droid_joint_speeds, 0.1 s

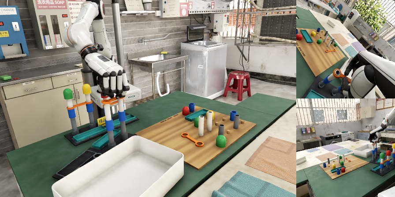R joints 29 16 96 26 62 -100, 645 -177 1029, 7 -2 -100, 85 52 5, 0, tips 24 51 154, 26 80 157, 9 62 95, -14 59 84, -30 58 77. Torso joints 478. Base. Camera 1417 -451 1317, -82 46 -34, 50 86 -6

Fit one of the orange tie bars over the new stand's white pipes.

[0.00, 0.04, 0.05, 0.08, -0.08, -0.06, 1.00, 0.000, 0.000, 0.000, 0.000, 0.000, 0.000, 0.000, 0.000, 0.000, 0.000, 0.000, 0.000, 0.000, 0.000, 0.000, 0.000, 0.000, 0.000, 0.00]
